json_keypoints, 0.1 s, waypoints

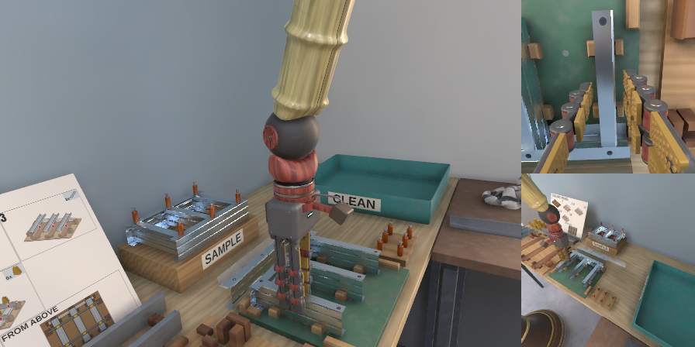R 417 -368 54, 0 0 -100, 36 93 0, 34. Base. Camera 341 145 431, 23 -93 -30, -97 -22 -7
{"arm": {"points": [417.4, -368.5, 173.9, 407.3, -393.2, 53.9, 426.6, -342.9, 54.0]}, "base": [0.0, 0.0, 0.000]}

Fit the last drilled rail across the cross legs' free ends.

{"arm": {"points": [418.9, -369.9, 186.3, 409.5, -394.4, 66.2, 428.3, -344.7, 66.3]}, "base": [0.2, 0.6, 0.000]}
